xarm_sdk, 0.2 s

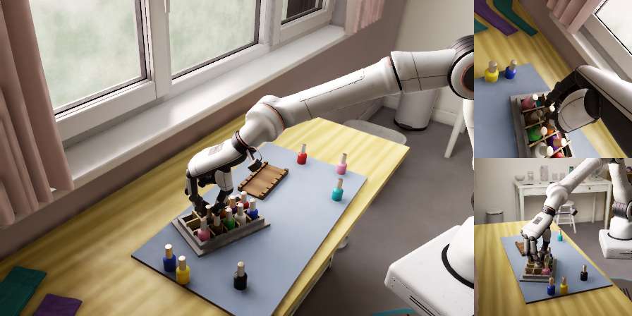R 521 495 85, -1 -1 -100, 67 74 -1, 8, tips 21 49 177, 35 80 179, 8 77 177, -15 61 80, -31 60 72. Camera -210 923 782, 69 -48 -54, -55 -83 3
arm.set_servo_cartesian([520.9, 494.7, 85.2, -179.5, -0.1, 137.6])
arm.set_gripper_position(48)
arm.move_thumb(20.7, 49.4, 176.7)
arm.move_index(34.5, 80.0, 178.7)
arm.move_middle(8.3, 77.0, 177.3)
arm.move_ring(-14.8, 61.1, 79.6)
arm.move_little(-31.1, 59.6, 71.9)

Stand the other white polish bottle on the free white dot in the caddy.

arm.set_servo_cartesian([521.3, 493.6, 99.1, -179.5, -0.1, 137.6])
arm.set_gripper_position(108)
arm.move_thumb(21.2, 43.3, 176.2)
arm.move_index(34.0, 87.5, 178.2)
arm.move_middle(8.3, 86.0, 177.3)
arm.move_ring(-14.4, 59.8, 81.5)
arm.move_little(-30.3, 58.5, 74.4)
